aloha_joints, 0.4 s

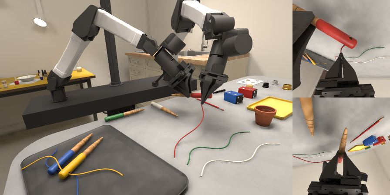R joints 55 42 79 14 97 34, 388 183 81, 50 51 -70, -41 85 32, 15. L joints 11 39 72 55 66 -24, 493 164 89, 12 -43 -89, 63 73 -26, 1. Camera 899 -231 312, -86 38 -34, 43 90 -6
[0.191, 0.685, 1.263, 0.968, 1.160, -0.425, 0.01, 0.968, 0.728, 1.387, 0.243, 1.693, 0.592, 0.19]

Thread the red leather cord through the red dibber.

[0.191, 0.685, 1.263, 0.968, 1.160, -0.425, 0.00, 0.967, 0.728, 1.394, 0.234, 1.693, 0.592, 0.13]
